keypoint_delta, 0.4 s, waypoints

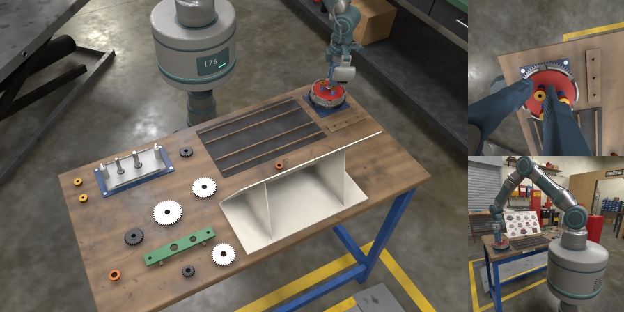R 347 999 1179, 1 100 0, -1 0 -100, 24. Base. Camera 1084, -1 77 64, 100 1 0

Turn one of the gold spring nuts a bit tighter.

R505500502486500473513500530
